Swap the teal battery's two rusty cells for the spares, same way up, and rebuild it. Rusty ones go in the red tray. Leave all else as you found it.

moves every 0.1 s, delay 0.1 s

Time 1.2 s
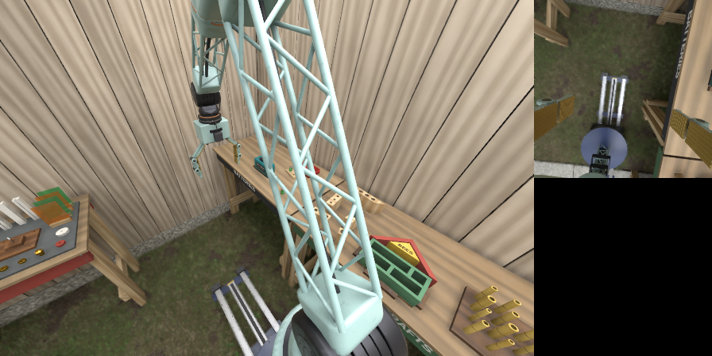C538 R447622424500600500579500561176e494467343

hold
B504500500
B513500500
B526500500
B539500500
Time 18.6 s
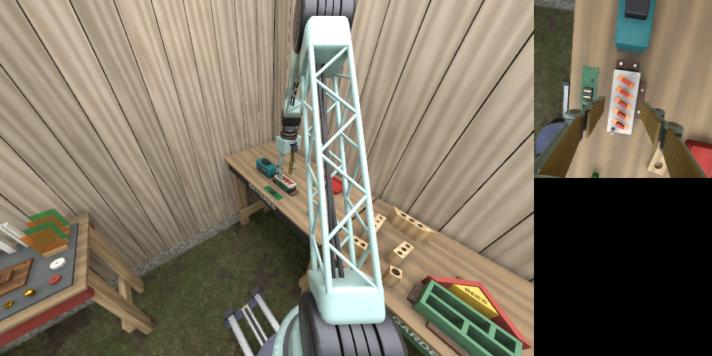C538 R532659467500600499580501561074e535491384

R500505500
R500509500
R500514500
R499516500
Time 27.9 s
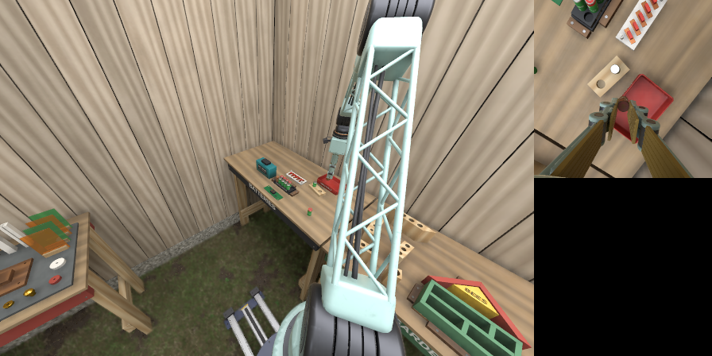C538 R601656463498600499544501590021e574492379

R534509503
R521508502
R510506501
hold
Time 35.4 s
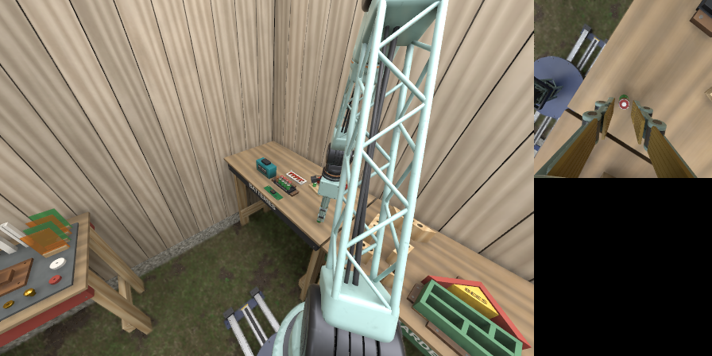C538 R573671396500600500544500590036e563473361

hold
R500501500
hold
R500500500500500500464
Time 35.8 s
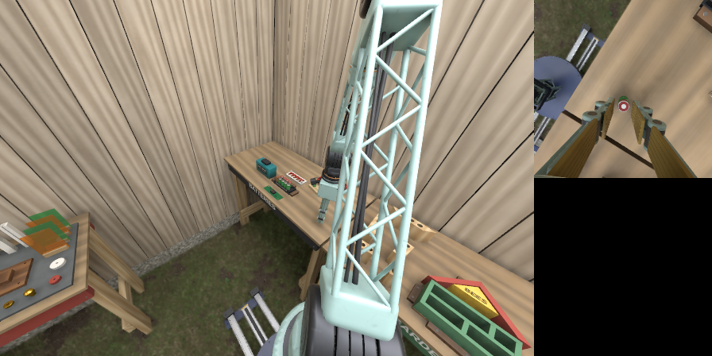C538 R573673396500600500544500590036e564475364

hold
hold
hold
hold
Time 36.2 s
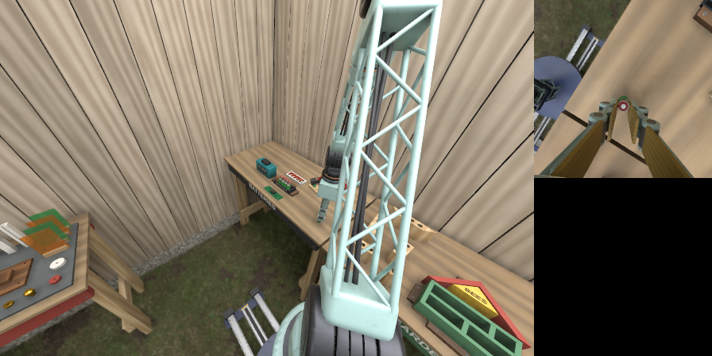C538 R573673396500600500544500590021e564475363

hold
R500496500
R500489500
R500479500
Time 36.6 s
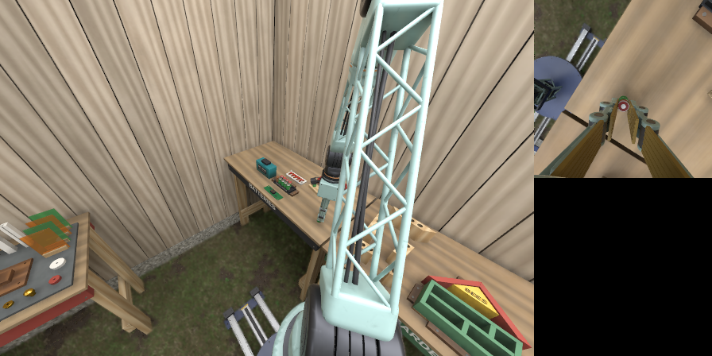C538 R573672396500600500544500590021e564475363

R499469501
R496466509
R490472522
R484484535
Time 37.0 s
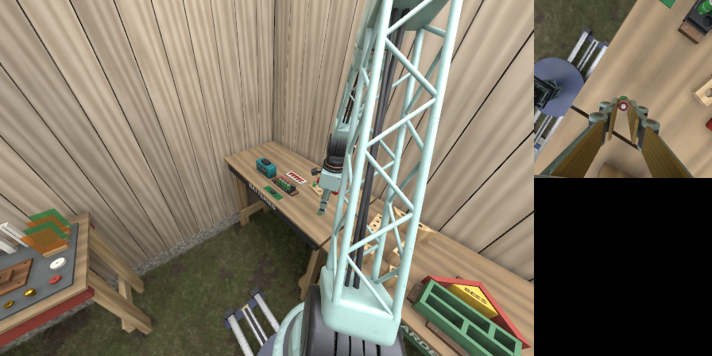C538 R571659399500600501544499590021e560468353

R480493546
R477499551
R476501552
R476501551
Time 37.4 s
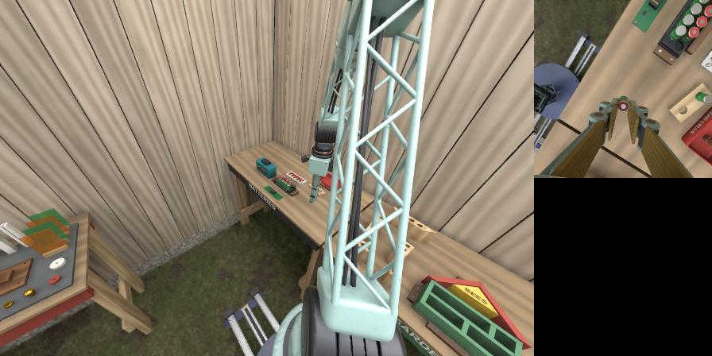C538 R563656418501600498544502590021e553470358

R477500550
R477501551
R477501551
R478502548
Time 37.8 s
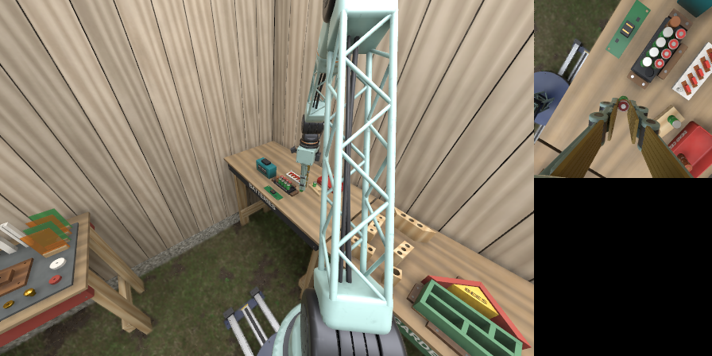C538 R553656440501600498544502590021e547477368

R481503542
R486505532
R491506520
R495505509
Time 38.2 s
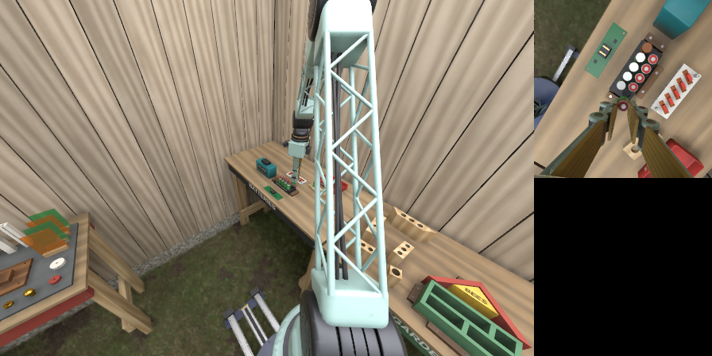C538 R545657456501600498544502590021e542485377

hold
hold
R501500500
hold
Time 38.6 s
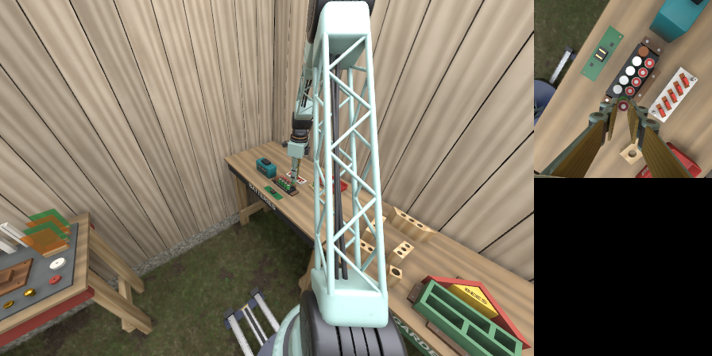C538 R545658457500600500544500590021e542486379

hold
R500504500
R499509500
R499516500
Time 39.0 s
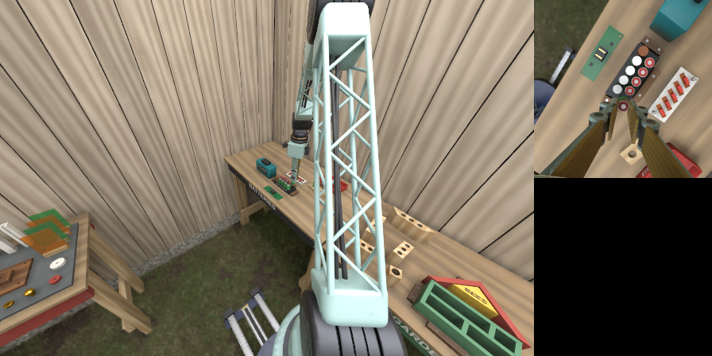C538 R545659457500600500544500590021e542486379

R500519500
R501518500501500500500
R500513500
R500509499
